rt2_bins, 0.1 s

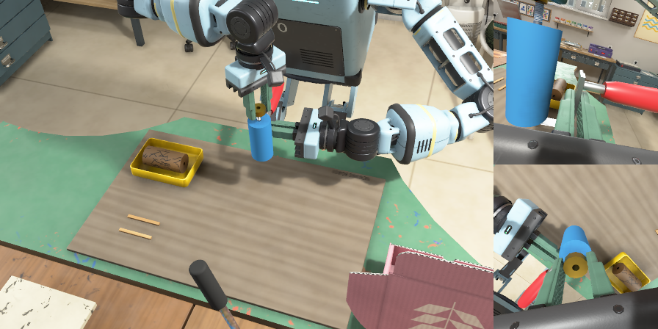R 474 51 255, -1 0 -100, 86 -52 -1, 29. L 417 45 152, 10 -99 0, -99 -10 3, 5. Base. Camera 1274 377 991, -63 -29 -72, -35 93 -7

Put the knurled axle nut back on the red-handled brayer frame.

0 128 128 130 128 128 128 254 128 128 128 128 128 128 255 128 128 128
